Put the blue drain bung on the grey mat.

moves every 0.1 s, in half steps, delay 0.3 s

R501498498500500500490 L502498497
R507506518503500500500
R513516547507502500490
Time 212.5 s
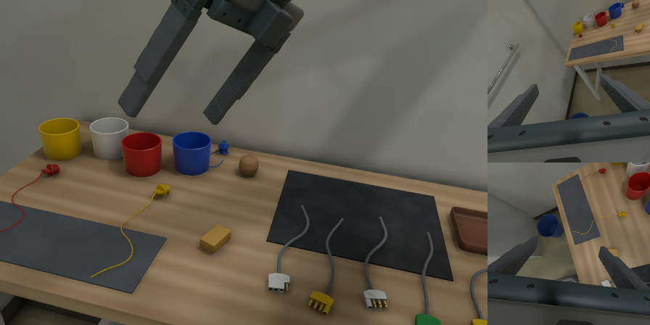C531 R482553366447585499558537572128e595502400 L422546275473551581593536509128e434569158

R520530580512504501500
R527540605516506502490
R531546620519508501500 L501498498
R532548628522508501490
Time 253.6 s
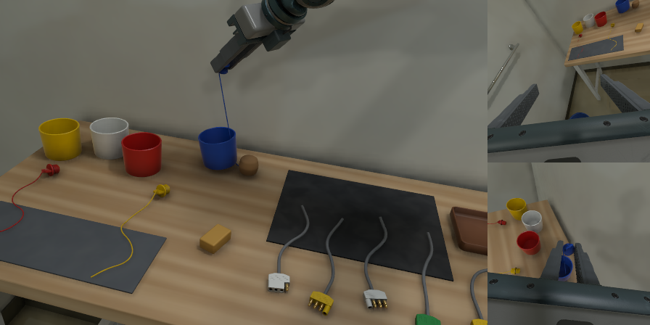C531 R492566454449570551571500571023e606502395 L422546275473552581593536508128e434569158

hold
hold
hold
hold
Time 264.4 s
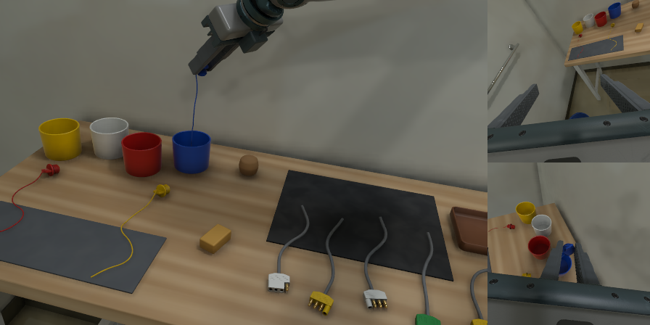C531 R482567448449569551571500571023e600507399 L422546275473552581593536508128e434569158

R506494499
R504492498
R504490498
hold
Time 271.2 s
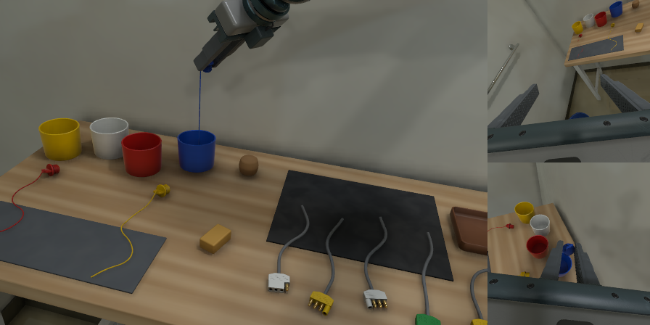C531 R484564449449570551571500571023e602505398 L422546275473552581593536508128e434569158

hold
hold
hold
hold
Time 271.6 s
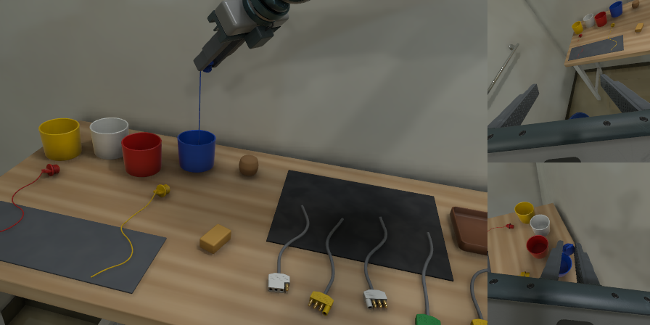C531 R484564449449570551571500571023e602505398 L422546275473552581593536508128e434569158

R501508498
R501520498
R498532499
R497536498
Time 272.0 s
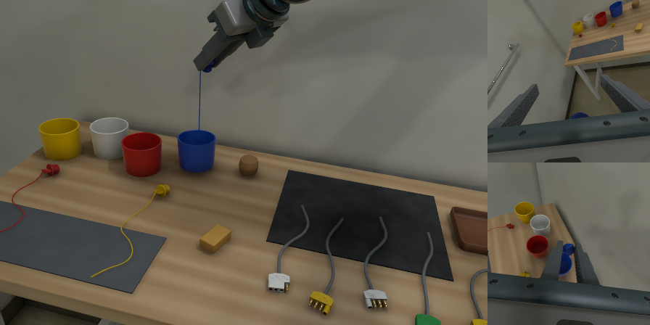C531 R484564449449570551571500571023e602505398 L422546275473552581593536508128e434569158

R497536498
R497532498
R498520499
R501504498
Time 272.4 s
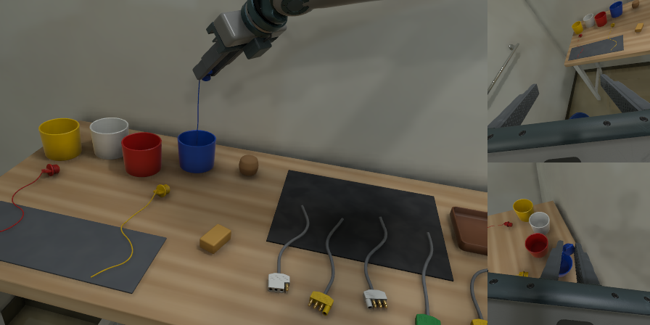C531 R484570449449569551571500571023e601506399 L422546275473552581593536508128e434569158

R501456498e503504500
R502414497
R502414497
hold
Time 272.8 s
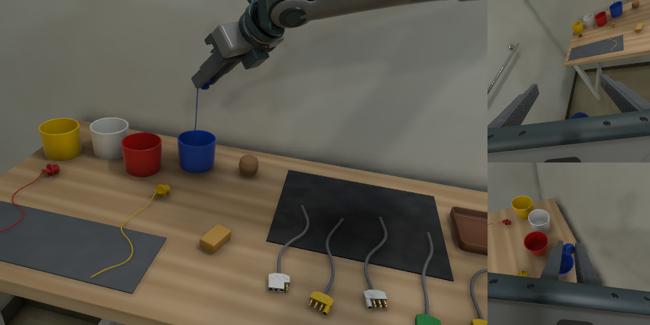C531 R483573449449570551571500571023e599507400 L422546275473552581593536508128e434569158

R502478497
hold
hold
hold
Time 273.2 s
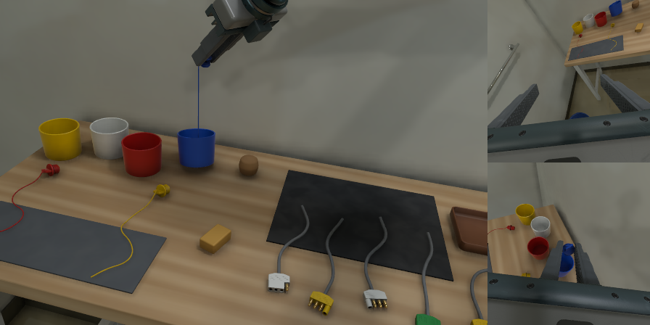C531 R484562449449570551571500571023e601506399 L422546274473552581593536509128e434569158

hold
hold
hold
hold
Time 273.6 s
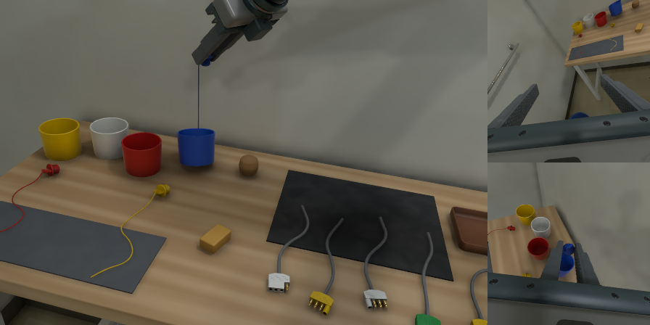C531 R484561449449570551571500571023e601506399 L422546275473552581593536508128e434569158

hold
hold
hold
hold
